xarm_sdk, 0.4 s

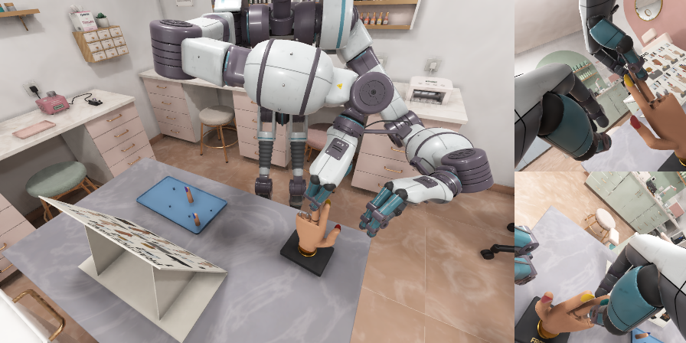R 712 117 231, -8 -19 -98, 86 -52 3, 2, tips 22 42 152, 24 74 154, 9 55 78. L 748 240 194, 36 -57 -74, -40 63 -67, 10, tips 22 -43 153, 30 -73 155, 6 -73 155. Base. Camera 1125 47 646, -77 -13 -62, -13 99 -6
right.set_servo_cartesian([711.9, 117.2, 230.7, 178.2, 11.4, 58.6])
right.set_gripper_position(14)
right.move_thumb(21.7, 42.4, 152.3)
right.move_index(23.9, 73.9, 154.3)
right.move_middle(9.0, 55.5, 78.4)
left.set_servo_cartesian([747.9, 240.2, 194.2, -138.0, 0.0, -147.8])
left.set_gripper_position(69)
left.move_thumb(21.8, -43.1, 153.5)
left.move_index(29.6, -73.0, 154.9)
left.move_middle(6.0, -73.3, 154.7)
base.move(0.0, 0.0, 0.0)

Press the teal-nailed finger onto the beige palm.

right.set_servo_cartesian([712.0, 117.4, 224.6, 178.2, 11.4, 58.6])
right.set_gripper_position(0)
right.move_thumb(23.6, 53.4, 149.3)
right.move_index(25.9, 61.9, 150.3)
right.move_middle(9.0, 54.6, 78.9)
left.set_servo_cartesian([748.0, 240.4, 193.8, -138.0, -0.1, -147.8])
left.set_gripper_position(71)
left.move_thumb(21.6, -43.1, 153.5)
left.move_index(29.6, -72.7, 154.9)
left.move_middle(6.0, -73.6, 154.8)
base.move(0.0, 0.1, 0.0)
